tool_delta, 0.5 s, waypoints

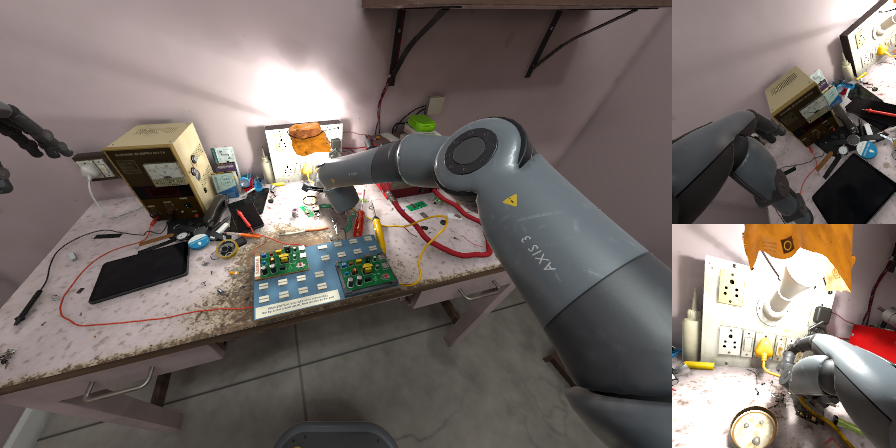R -61 434 649, -43 77 47, 20 -42 88, 0, tips 35 78 94, 30 110 120, 6 40 64, -13 38 60. L -500 181 335, 0 100 -1, 21 -1 -98, 96, tips 17 13 122, 29 -106 123, 6 -107 125, -18 -107 121. Base. Head 0 43. Camera 465, 0 68 73, 100 0 0

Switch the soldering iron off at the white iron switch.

R499513523500500500500t500500500i500500500m500500501r500500500 L500500500 B500500500
